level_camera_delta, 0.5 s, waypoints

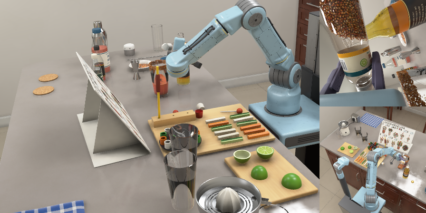R 33 537 1645, 3 8 100, -20 98 -7, 48. Base. Camera 714, -3 43 90, 100 8 0

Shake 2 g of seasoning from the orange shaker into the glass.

R488479495515500460490 B500500500
